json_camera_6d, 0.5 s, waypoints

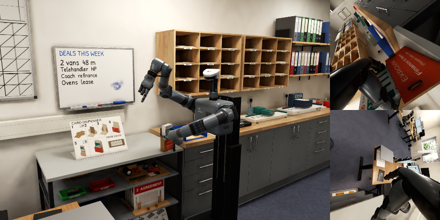R -135 -88 1646, -40 78 48, -23 42 -88, 70, tips 17 -13 122, 29 104 124, 6 44 75, -13 40 66. L 24 208 2143, -73 -9 67, -68 13 -72, 96, tips 17 11 122, 29 -110 122, 6 -106 125, -18 -107 121. Base. Camera 1614, 0 -98 -19
{"right": {"position": [-0.135, -0.088, 1.646], "rotation": [0.884, 0.467, -0.014, -0.233, 0.416, -0.879], "gripper": 0.070, "thumb": [0.017, -0.013, 0.122], "index": [0.029, 0.104, 0.124], "middle": [0.006, 0.044, 0.075], "ring": [-0.013, 0.040, 0.066]}, "left": {"position": [0.024, 0.208, 2.143], "rotation": [0.027, 0.987, 0.159, -0.679, 0.135, -0.722], "gripper": 0.096, "thumb": [0.017, 0.011, 0.122], "index": [0.029, -0.110, 0.122], "middle": [0.006, -0.106, 0.125], "ring": [-0.018, -0.107, 0.121]}, "base": [0.000, 0.000, 0.000]}

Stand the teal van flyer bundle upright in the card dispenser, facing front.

{"right": {"position": [-0.135, -0.089, 1.647], "rotation": [0.884, 0.467, -0.015, -0.234, 0.415, -0.879], "gripper": 0.070, "thumb": [0.017, -0.013, 0.122], "index": [0.029, 0.106, 0.124], "middle": [0.006, 0.044, 0.075], "ring": [-0.013, 0.040, 0.067]}, "left": {"position": [0.024, 0.210, 2.143], "rotation": [0.027, 0.987, 0.158, -0.678, 0.134, -0.722], "gripper": 0.096, "thumb": [0.017, 0.026, 0.115], "index": [0.031, -0.120, 0.114], "middle": [0.006, -0.116, 0.119], "ring": [-0.019, -0.116, 0.115]}, "base": [0.000, 0.000, 0.000]}
